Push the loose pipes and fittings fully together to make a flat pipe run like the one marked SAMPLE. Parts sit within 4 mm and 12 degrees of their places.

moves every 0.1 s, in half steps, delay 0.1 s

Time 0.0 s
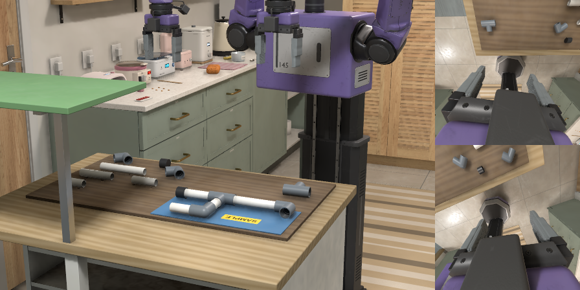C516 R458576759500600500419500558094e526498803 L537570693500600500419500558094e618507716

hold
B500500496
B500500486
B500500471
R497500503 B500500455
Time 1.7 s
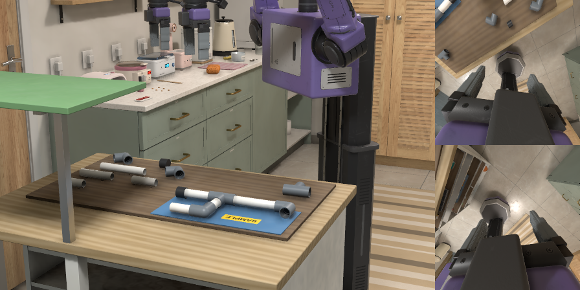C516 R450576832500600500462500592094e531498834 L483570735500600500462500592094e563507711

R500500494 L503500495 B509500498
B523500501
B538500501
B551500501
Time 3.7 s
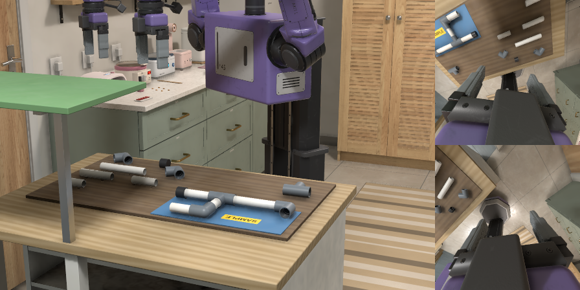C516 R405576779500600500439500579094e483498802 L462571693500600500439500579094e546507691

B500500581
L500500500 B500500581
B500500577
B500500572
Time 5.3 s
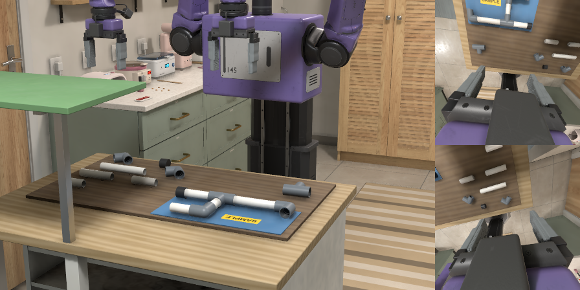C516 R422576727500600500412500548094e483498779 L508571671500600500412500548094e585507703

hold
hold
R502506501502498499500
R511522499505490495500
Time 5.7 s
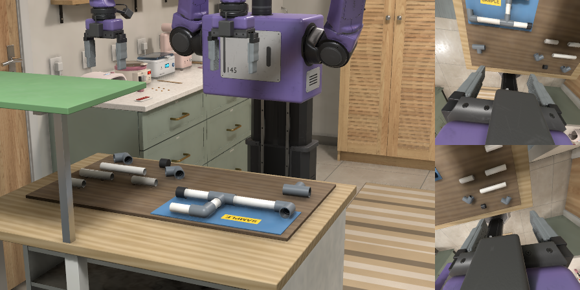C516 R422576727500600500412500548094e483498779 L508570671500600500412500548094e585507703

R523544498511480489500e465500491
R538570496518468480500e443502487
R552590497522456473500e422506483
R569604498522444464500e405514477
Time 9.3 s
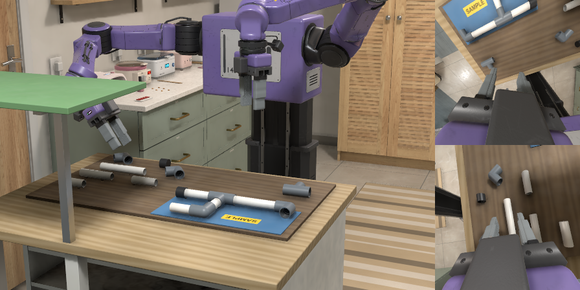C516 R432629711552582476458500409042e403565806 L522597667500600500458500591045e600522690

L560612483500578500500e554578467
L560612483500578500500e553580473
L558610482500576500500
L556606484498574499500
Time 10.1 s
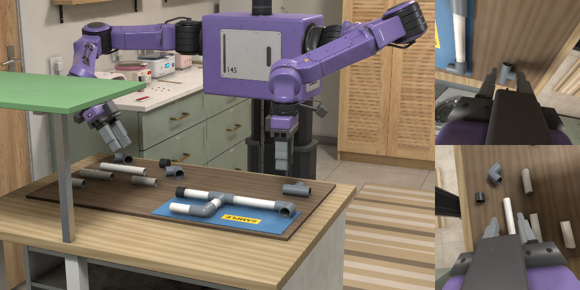C516 R433629711552582476458500409042e403565806 L540631662500600500536500593045e615544684

hold
hold
hold
R500500500
R504512499 L500510500
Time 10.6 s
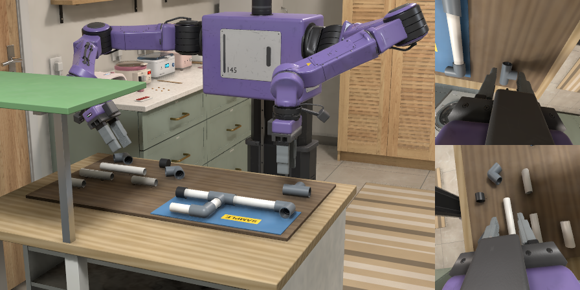C516 R432629711552582476458500409042e403565806 L541631662500600500538500593045e615545684

R509532496 L500530500
R514550493500498500500 L500552500e490520489
R517560490 L501562498e489526487
R515560491 L501560498
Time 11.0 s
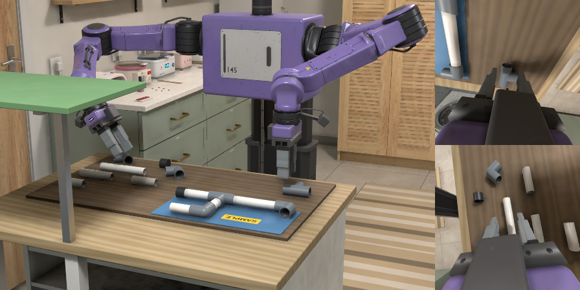C516 R434635710552582476459500409042e403567803 L541637662500600500537500593045e613547682

R508554494 L500552500
R502538499 L500536500
R499520502 L499520502
R499506502
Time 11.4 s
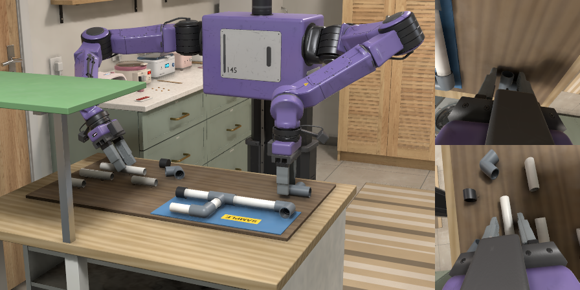C516 R436644709553582477459500409042e403569800 L541645661500600500537500593045e611550681

hold
hold
R500500500500500500460 L500500500500500500460
R500500500500500500460 L500498500500500500460
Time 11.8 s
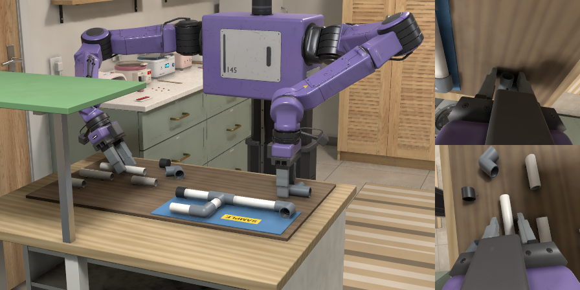C516 R435644709552582476459500409040e403569801 L541646662500600500538500593045e611550681

R500500500500500500475 L500498500500500500465
hold
R502496501 L500494500
R502474501e499498510 L500470500
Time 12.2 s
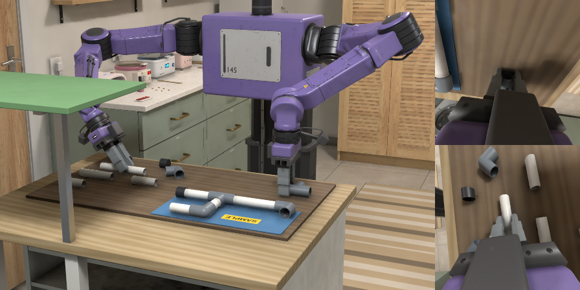C516 R435644709552582476459500409020e403569801 L541646661500600500537500593027e611550681

R506448500 L497440503
R531434492 L474422522
R564436486 L447424544500502500500e473460501
R597456478 L417450565500504500500e437464488
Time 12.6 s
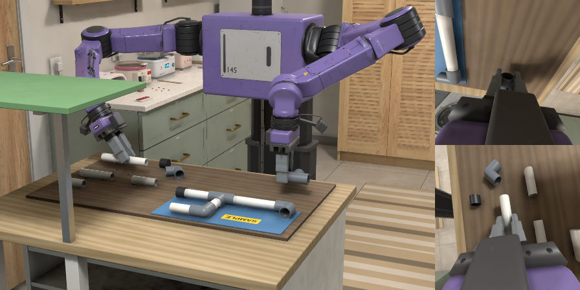C516 R440634708552582476459500409020e403567801 L537634665500600500538500593026e611544682

R612474474 L400478575500504500500e412470481
R619486472500500500500 L391496583500504500500e394474480
R621490472 L393500583502504501500e390480485
R621490472 L406500572501504502500e401486492
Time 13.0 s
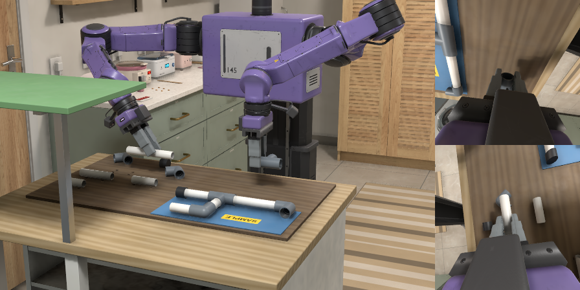C516 R460631703552582477459500409020e404565792 L519631678501600499540500592026e594539679

R618490475 L426500559e420492497
R601492479 L456502534
R579492482 L479502515
R546496489
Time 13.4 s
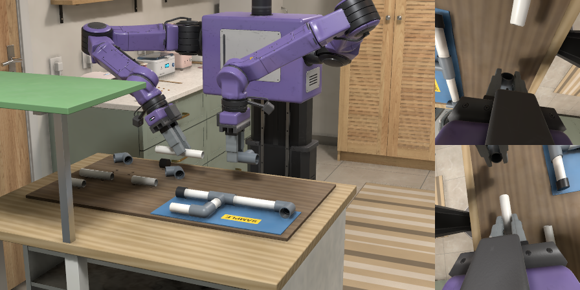C516 R479629699552582477459500409020e407563781 L509632686500600500541500591026e583538679

hold
hold
hold
R498498499
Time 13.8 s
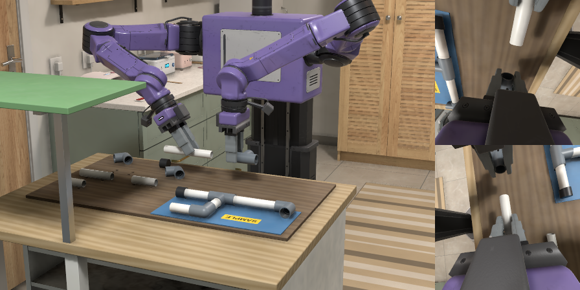C516 R481629699552582476459500409020e408562779 L509632686499600500541500591026e583538679

R505498497
R533498484
R560500470e525496445
R566500468e528496441
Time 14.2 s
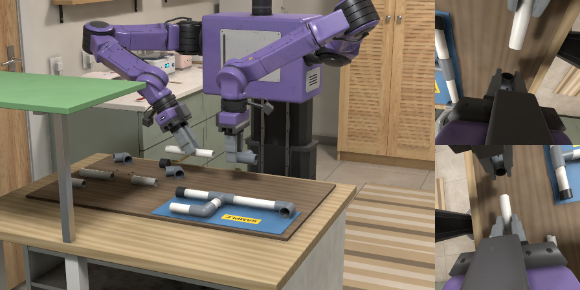C516 R486629697552582477459500409020e410562775 L509631686500600500541500591026e583538679

R553500473e525500453
R538498483e516498471
R528498489e515502475 L499498502
R523498492
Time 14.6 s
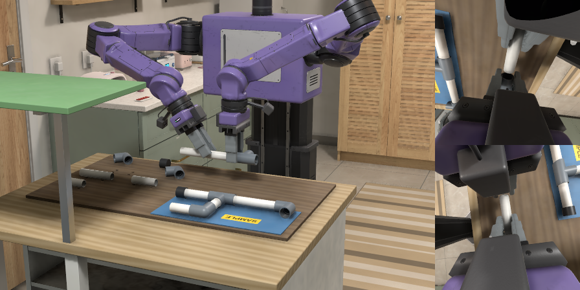C516 R494629692552582477459500409020e413561768 L509631686499600500541500591026e583538679

R521500491 L498500501
R519500491 L498500501
R519500491498500499500 L495498503
R521498491499500498500 L490496506501500502500
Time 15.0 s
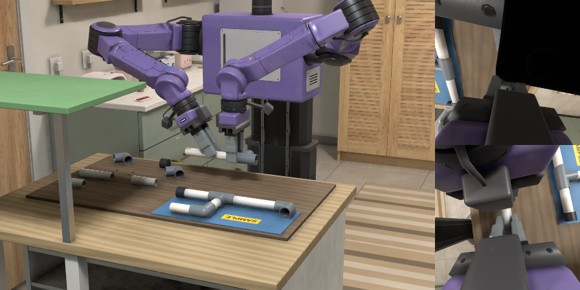C516 R497629691551582477459500409020e415561765 L509632686500600500541500591026e583538679

R523498492 L488496507
R525498490 L485496509
R530498489497500495500 L483496508503500505500
R525498490
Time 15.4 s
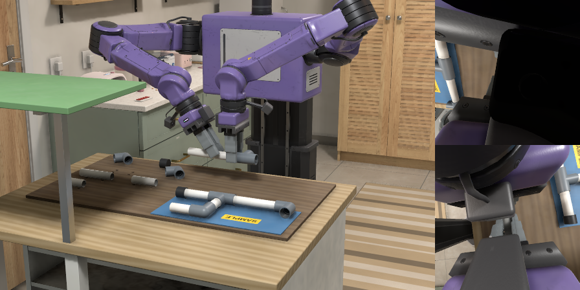C516 R499629690551583477459500409020e417560763 L509632686501600500541500591026e582538679

L488496507
R511500497499500496500 L492496506501500504500
R506500502499500498500 L499498504
R504502501 L499498502501500502500
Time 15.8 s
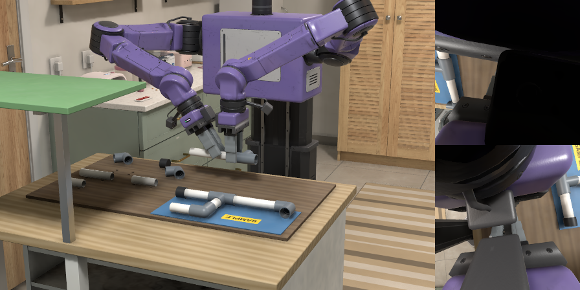C516 R499629690551582477459500409020e417560763 L509632686500600500541500591026e583538679

hold
hold
hold
R502500501500500500522
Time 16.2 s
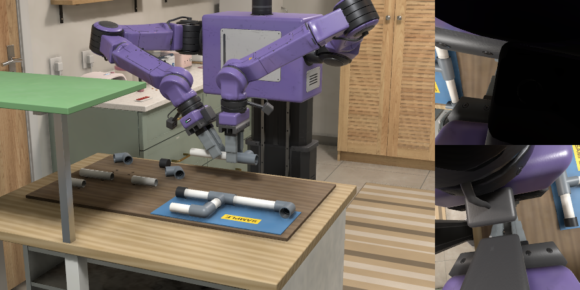C516 R500629690552582476459500409020e417561763 L509632686500600500541500591026e583538679

hold
hold
hold
R498496499
R493470502
